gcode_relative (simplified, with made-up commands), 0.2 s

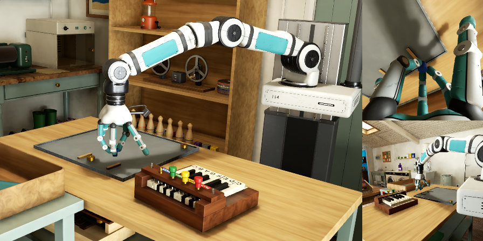R 660 -422 883, 0 0 -100, 99 -16 0, 16, tips 0 -16 146, 102 -34 138, 9 13 146, -10 13 146, -103 -34 137. Base. Camera 1770 367 1358, -86 -43 -26, -46 89 5

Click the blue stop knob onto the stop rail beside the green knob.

G91 G1 X5.8 Y13.5 Z37.8 A0.2 B0.2 C-0.2 S1.1
M100 (little) 1.2 0.4 0.6
